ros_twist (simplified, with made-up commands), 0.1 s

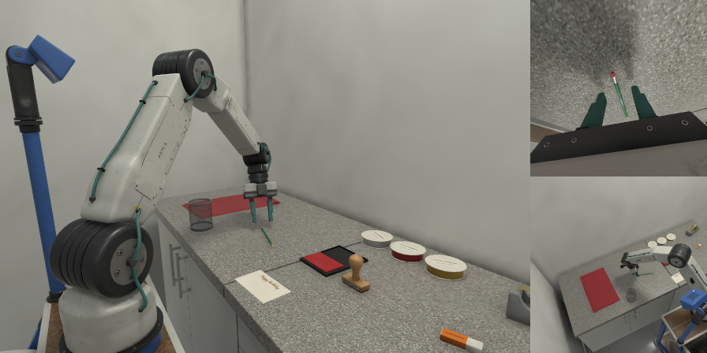R 729 258 41, -10 -33 -94, 95 -30 0, 45. Camera 222 -655 402, 49 85 -20, 86 -50 -3

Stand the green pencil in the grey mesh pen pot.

twist: {linear: {x: 0.001, y: -0.003, z: -0.058}, angular: {x: 0.00, y: 0.00, z: 0.00}}
gripper: {position: 0.045}
